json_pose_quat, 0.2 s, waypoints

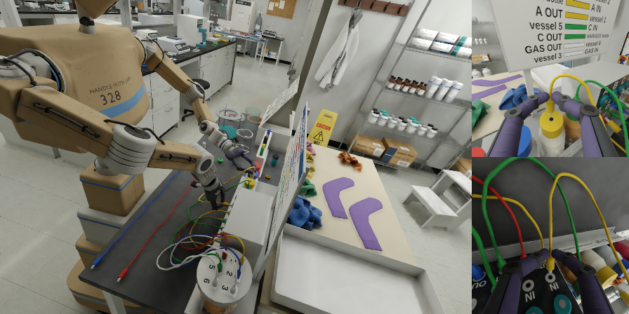R 502 -52 89, 29 33 -90, 10 92 38, 2, tips 0 -9 146, 0 9 147. L 594 73 187, 80 -58 -18, -59 -81 0, 2, tips 0 9 146, 0 -9 146. Base. Camera 563 -672 752, -5 82 -57, 97 17 16
{"right": {"position": [0.502, -0.052, 0.089], "rotation": [0.136, 0.075, 0.971, 0.183], "gripper": 0.002, "thumb": [0.000, -0.009, 0.146], "index": [0.000, 0.009, 0.147]}, "left": {"position": [0.594, 0.073, 0.187], "rotation": [0.198, 0.730, -0.235, 0.610], "gripper": 0.002, "thumb": [0.000, 0.009, 0.146], "index": [0.000, -0.009, 0.146]}, "base": [0.000, 0.000, 0.000]}

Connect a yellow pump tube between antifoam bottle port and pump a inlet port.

{"right": {"position": [0.507, -0.053, 0.090], "gripper": 0.000, "thumb": [0.000, -0.003, 0.143], "index": [0.000, 0.000, 0.143]}, "left": {"position": [0.593, 0.073, 0.183], "gripper": 0.000, "thumb": [0.000, 0.004, 0.144], "index": [0.000, -0.001, 0.143]}}
